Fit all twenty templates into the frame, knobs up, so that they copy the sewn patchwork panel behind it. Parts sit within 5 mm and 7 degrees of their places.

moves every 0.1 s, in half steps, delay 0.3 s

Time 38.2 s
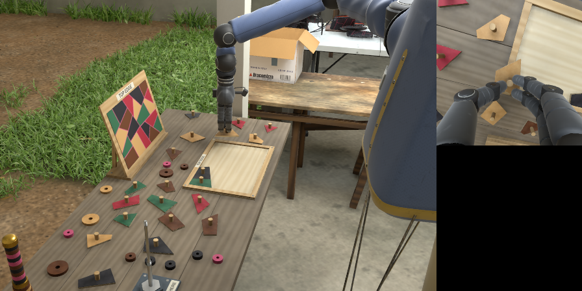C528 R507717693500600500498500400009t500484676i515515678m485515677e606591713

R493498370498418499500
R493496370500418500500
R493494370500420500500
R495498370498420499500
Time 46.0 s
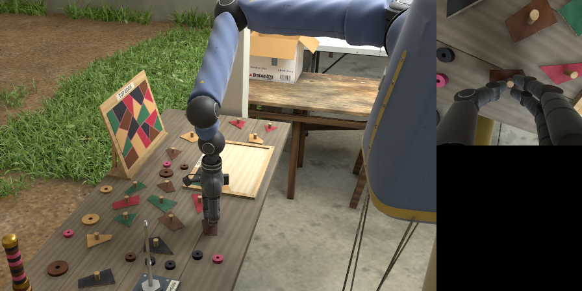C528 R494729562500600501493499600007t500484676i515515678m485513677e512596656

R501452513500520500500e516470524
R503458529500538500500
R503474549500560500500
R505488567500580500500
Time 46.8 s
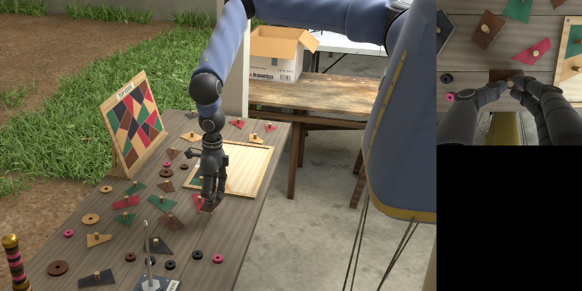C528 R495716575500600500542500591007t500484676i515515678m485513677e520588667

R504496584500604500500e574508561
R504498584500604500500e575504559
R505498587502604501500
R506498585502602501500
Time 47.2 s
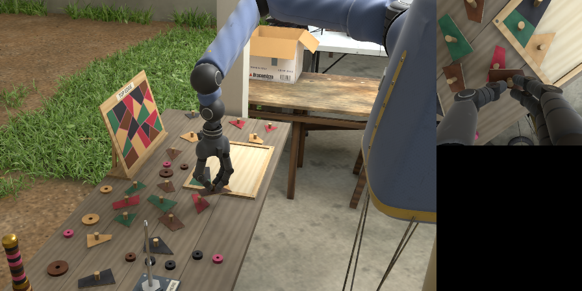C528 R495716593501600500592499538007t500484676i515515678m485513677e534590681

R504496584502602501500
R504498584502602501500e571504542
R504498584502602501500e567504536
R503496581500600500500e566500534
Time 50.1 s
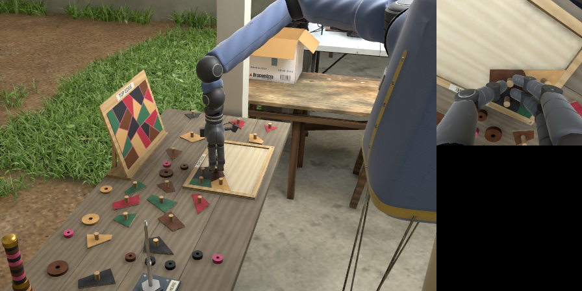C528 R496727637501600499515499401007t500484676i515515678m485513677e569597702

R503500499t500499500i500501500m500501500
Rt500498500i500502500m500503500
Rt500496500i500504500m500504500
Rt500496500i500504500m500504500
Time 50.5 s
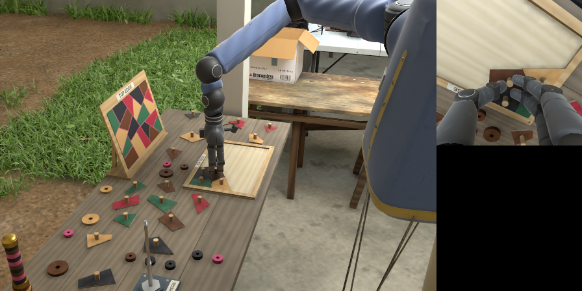C528 R496727636501600499515499401007t500484676i515515678m485513677e568597702

Rm500504500
Rt500498500m500503500
Rm500503500
Rm500502501
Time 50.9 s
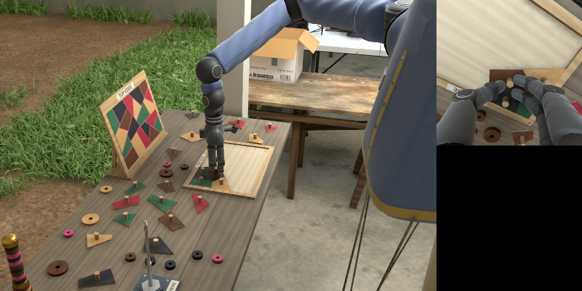C528 R496728637501600499515499401014t500481677i515518678m485516677e568598702

R502498496
hold
R501498498
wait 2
R500498496
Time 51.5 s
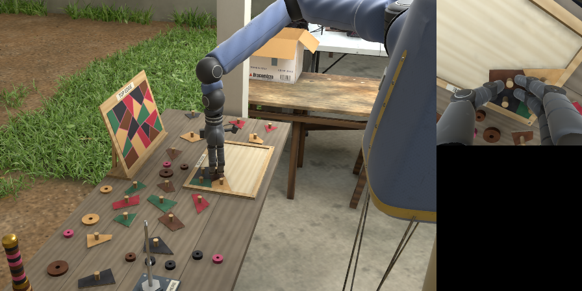C528 R496728636501600499515499401019t500479677i515520678m485520678e568598702

R499498493t500504500i500496500m500495500
R499496493t500505500i500495500m500494500
Rt500505500i500495500m500494500
Rt500502499i500499499m500498499
Rt500502499i500499499m500498499
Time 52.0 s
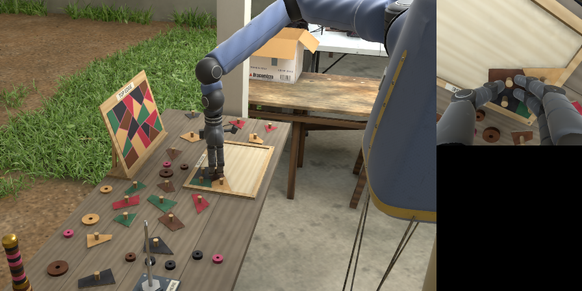C528 R496728636501600499515499401015t500481677i515518678m485518678e568598702

Ri500498499
hold
Rm500499500
Ri500498500
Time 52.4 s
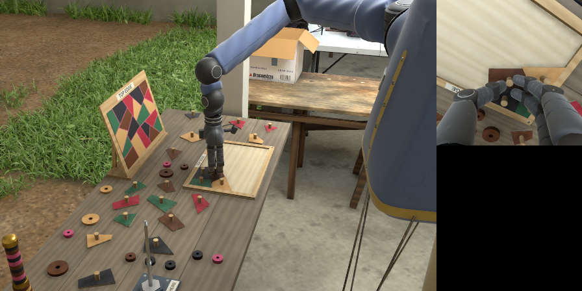C528 R496728636501600499515499401009t500484676i515516678m485514678e568598702

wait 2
R501490498e503492503
R503482499e505486504
R504478502500502500500
R504478502
R506486502500502500500
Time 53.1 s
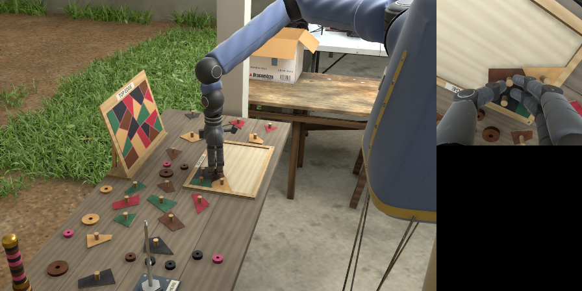C528 R496727636501600499515499401008t500484676i515515678m485513678e567597702

R505492504500502500500
hold
hold
hold
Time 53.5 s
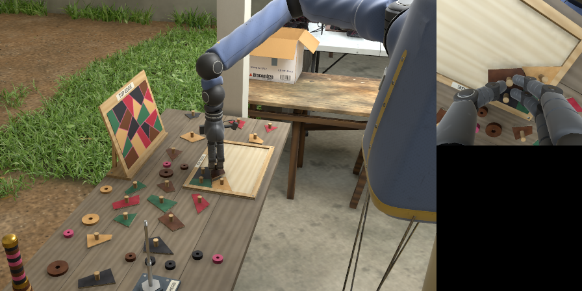C528 R496724637500600499513499401008t500484676i515515678m485513678e569595703

R503498497502504510500
R507498499506506518500
R509498499506506522500
R508498497505502519500
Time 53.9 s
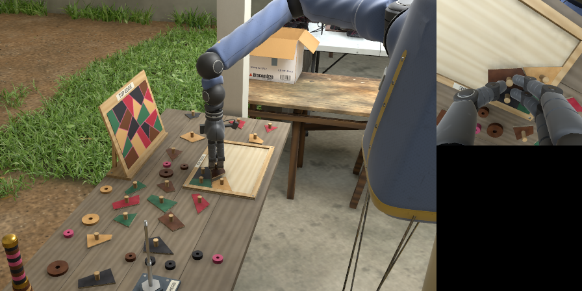C528 R496724637500600499513499401008t500484676i515515678m485513678e569595703

R504502495504500512500
R503506497
R506506496
R511502494
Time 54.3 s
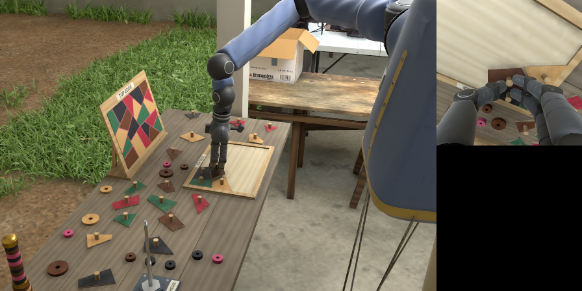C528 R497724637487599503509504401008t500484676i515515678m485513678e576596705

R509500495498500495500
R502502496496500488500
R494504500496500483500
R494504500496500483500
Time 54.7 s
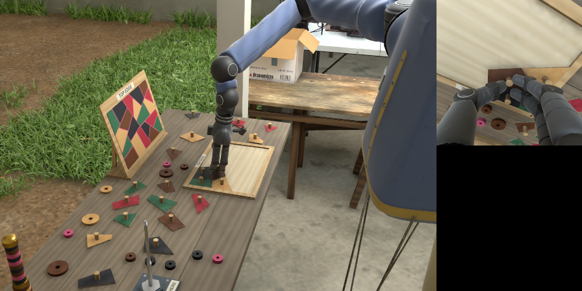C528 R498726637486599504509505401008t500484676i515515678m485513678e577597706

R490502498495500485500
R489498495498500490500
R492498494
R499498493501500498500
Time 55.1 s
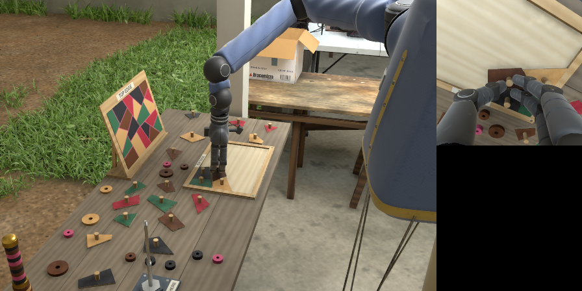C528 R498727637496600501510501400008t500484676i515515678m485513678e572597704

hold
R501498498500500500500t500501500
R501500498i500499500
Rt500499500i500501500m500501500
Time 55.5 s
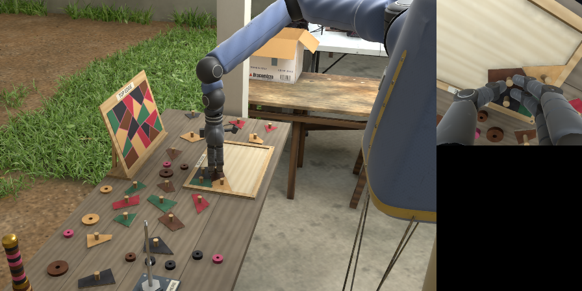C528 R496728636500600499510499400008t500484676i515515678m485513678e568598702

Rt500498500i500502500m500503500
Rt500496500i500504500m500504500
Rm500504500
Rm500504500
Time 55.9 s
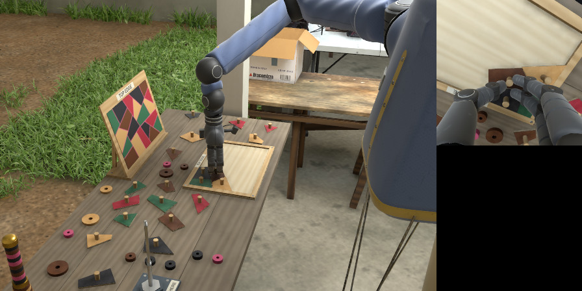C528 R496728636500600499510499400008t500483676i515516678m485513678e568598702

Rt500499500m500503500
R501498498t500499500i500501500
Rm500502500
hold
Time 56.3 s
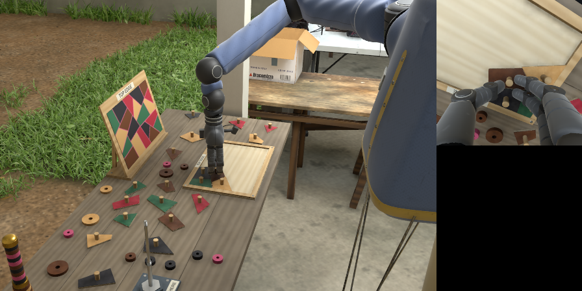C528 R496728636500600499510499400016t500480676i515519678m485517678e568598702

hold
R502488496
R502476496e503484503
R502460496
R499452493
R489452478500498500500
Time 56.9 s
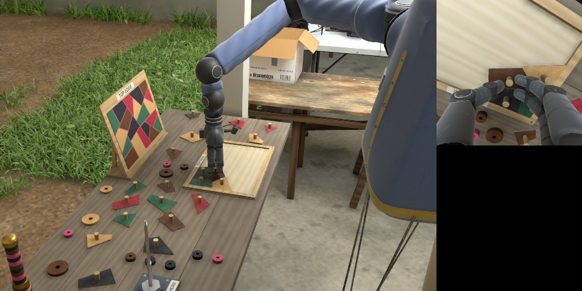C528 R496728636500600499510499400019t500479676i515520678m485520678e568598702

R476460458500496500500
R460476429501494498500
R447490409501492498500e408504451
R437496392500490500500e397506440
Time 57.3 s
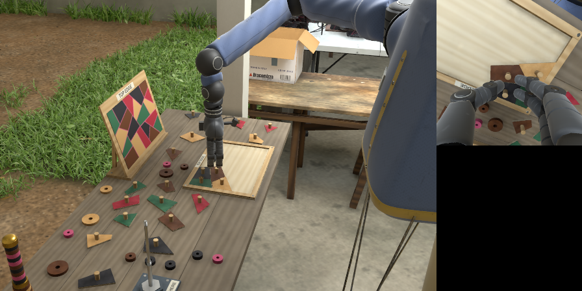C528 R495719635500600499510499401019t500479676i515520678m485520678e568593702

R435496386502490501500e396506433
R433496384502490501500e393506423
R433496384500490500500e391480414
R433496384499490502500e397474410
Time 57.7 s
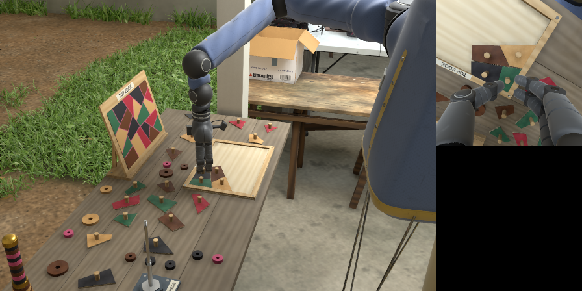C528 R484716617501600499516499401019t500479676i515520678m485520678e550593693

R433494386499490502500e405486406
R435496386499490502500
R435494391499490502500
R446496406499490502500
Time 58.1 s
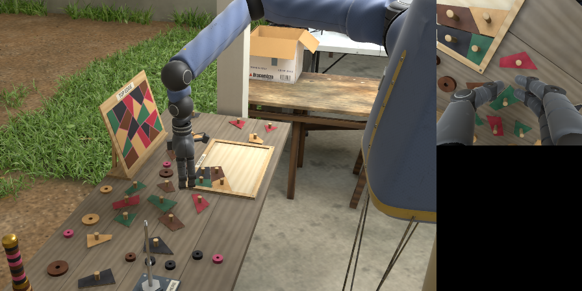C528 R470716593501600499523499403019t500479676i515520678m485520678e527590674

R459498427
R475498455500496500500
R490496476
R498496490
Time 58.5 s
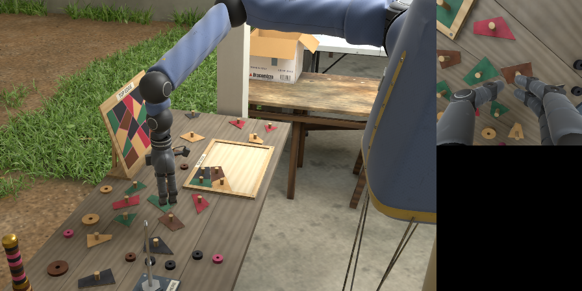C528 R457716571501600499530499405019t500479676i515520678m485520678e511591655

hold
hold
hold
R513508501
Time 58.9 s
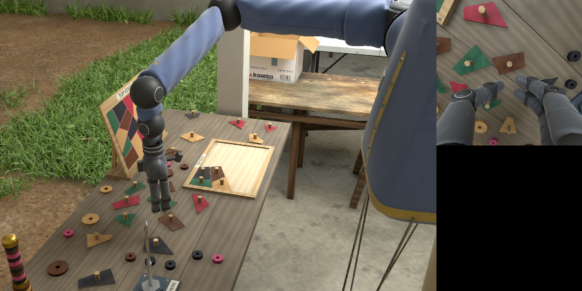C528 R453716565501600499532499405019t500479676i515520678m485520678e507592649

R524520505e508508512
R531534509
R532542511
R527544507500498500500
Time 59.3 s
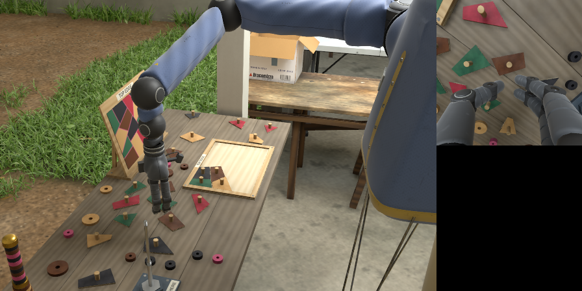C528 R454718565501600499532499405019t500479676i515520678m485520678e507592649

R516536502t500504500i500495500m500497500
R507524499m500496500
R503514499t500505500i500495500
Rm500496500
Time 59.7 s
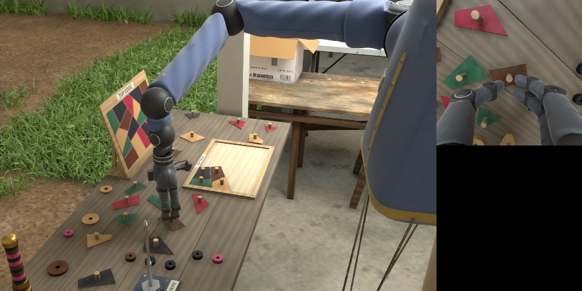C528 R460726567501600499532499405019t500479676i515520678m485520678e509597652

Rt500501500m500499500
Ri500498499
Rt500502499i500497499
hold
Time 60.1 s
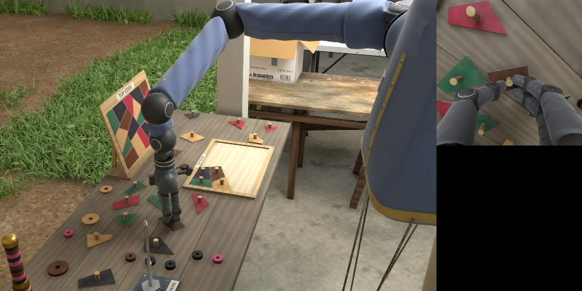C528 R460730567501600499532499405010t500483677i515515679m485516678e509599652

Rm500499500
R503496497
R503488497
R503476499
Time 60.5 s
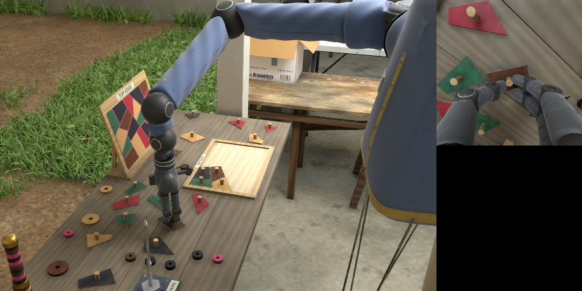C528 R460729567501600499532499405009t500484676i515515678m485516678e509599652

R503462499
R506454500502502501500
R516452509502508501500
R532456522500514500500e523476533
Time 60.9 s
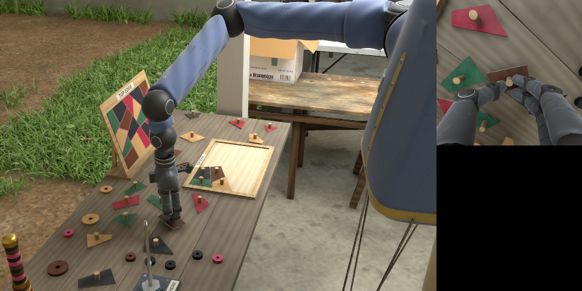C528 R461727567501600499533499405009t500484676i515515678m485515678e510598653

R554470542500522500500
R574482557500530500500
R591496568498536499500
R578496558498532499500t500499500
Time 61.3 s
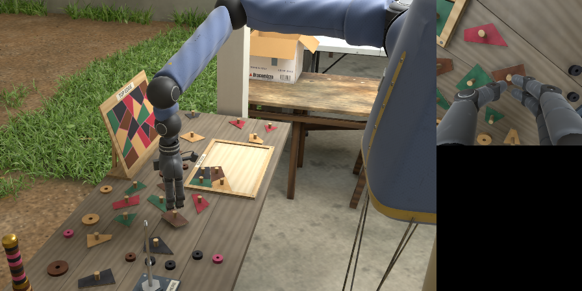C528 R465717571500600499526499403007t500485676i515513678m485515678e512593657

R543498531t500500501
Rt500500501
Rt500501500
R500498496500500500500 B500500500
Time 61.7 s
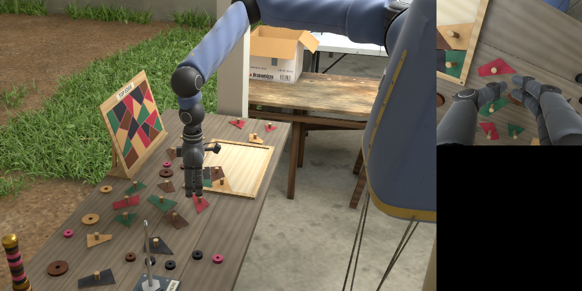C528 R481716584499600498504498400007t500485676i515513678m485515678e526593673

R499496497500498500500t500498500i500502500m500501500
R489496491502494501500t500495500i500505500m500504500
R467496475502488501500t500494500i500507500m500505500
R445498460502482501500
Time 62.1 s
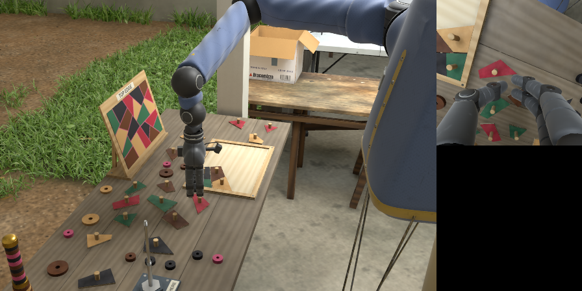C528 R481716584500600498503498400006t500485676i515513678m485515678e527594674

R426498448503476499500
R422498444502472501500
R428496449502474501500e449492435
R444496462502480501500
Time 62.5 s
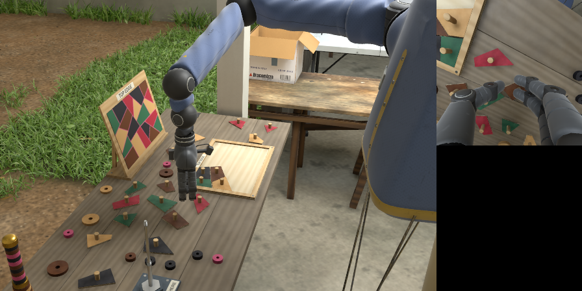C528 R472717578500600499514499401017t500479676i515519678m485519678e521594668

R464496477501488503500
R486498488499494502500
hold
hold
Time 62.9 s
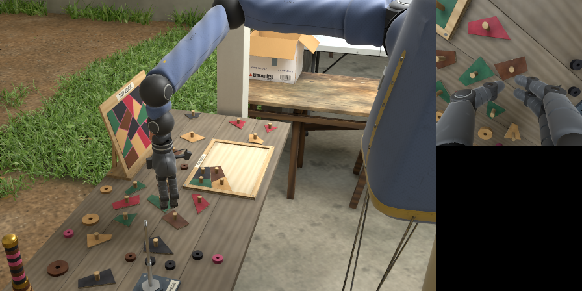C528 R458717569501600501530500405018t500479676i515520678m485520678e510592654

R510508498500498500500
R520520499500496500500
R527534503500494500500
R528542505500494500500
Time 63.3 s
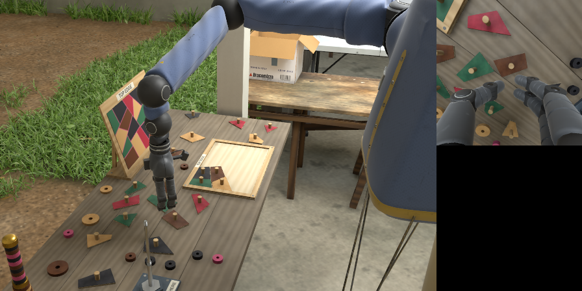C528 R457717568500600500531500405018t500479676i515520678m485520678e509592653

R524544504500494500500
R517538501t500503500i500497500m500497500
R507522499t500504500i500496500m500496500
R503512497t500504500i500496500m500496500
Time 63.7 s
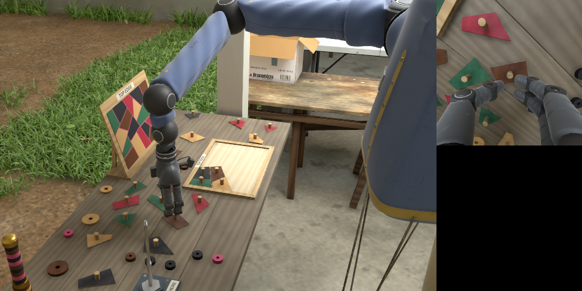C528 R462725569500600500535500406018t500479676i515520678m485520678e511596654

Rt500504500i500496500m500496500
Rt500501500i500499500m500499500
hold
R501498498t500501500i500498500m500499500
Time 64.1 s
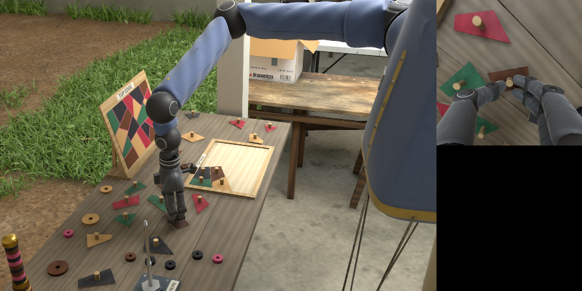C528 R463730569500600500536500407011t500483676i515516678m485516678e511600655

hold
hold
R502486496t500502499
R501474498i500498499e499482502
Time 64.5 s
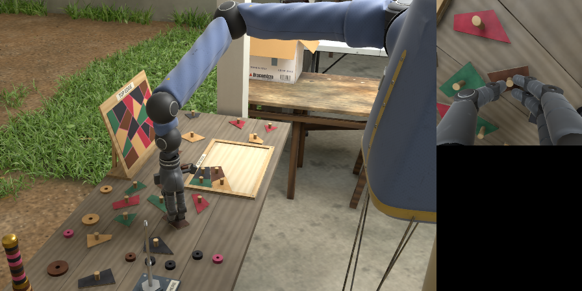C528 R463730569500600500536500407009t500484676i515516678m485515678e511600655

R503458499
R510450502502502501500
R524450514502510501500
R542458530500520500500
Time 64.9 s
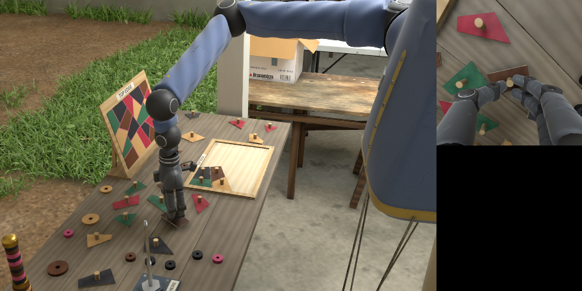C528 R463727570500600500536500407008t500484676i515515678m485514678e511599655

R567476554500530500500
R588488569500538500500e568492580
R602496579501546498500e571470579
R604498582501548498500e579470580
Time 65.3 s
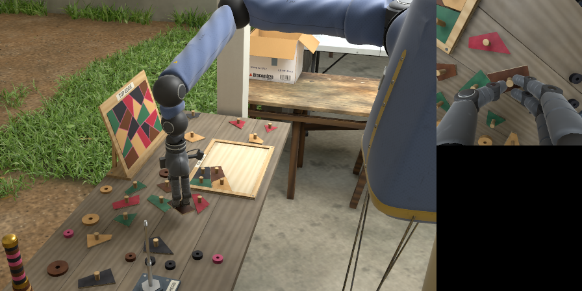C528 R469718574499600500527500404008t500484676i515515678m485514678e515593661

R606498583501548498500e596492587
R609500582499548497500e609506588
R606498583498548499500e617506583
R605500580500548500500e619504578
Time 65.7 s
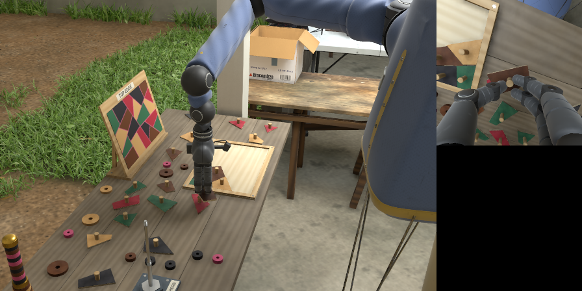C528 R490717591499600501495501400008t500484676i515515678m485514678e530589677

R594502571501542498500
R580506559501536498500
R553516539501524498500
R532528522501514498500
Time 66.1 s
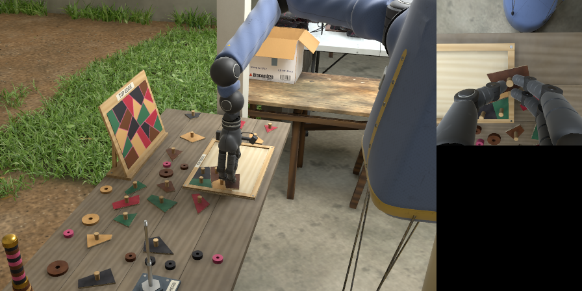C528 R512717609499600500461500408008t500484676i515515678m485514678e554590695

R513530510
R504524502
hold
R503502497
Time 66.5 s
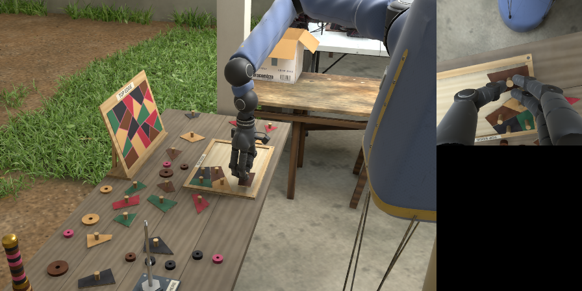C528 R522722617500600500447500415008t500484676i515515678m485514678e568592702

hold
hold
hold
hold
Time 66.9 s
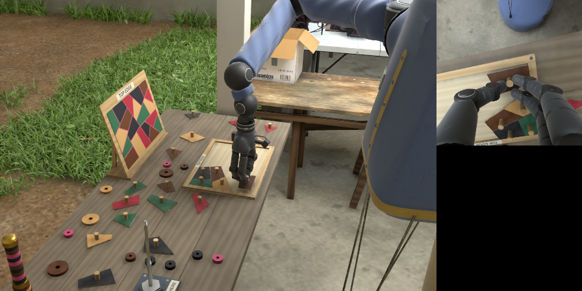C528 R522724617501600500447500415008t500484676i515515678m485514678e568594702

R499498497
R497498497
hold
hold
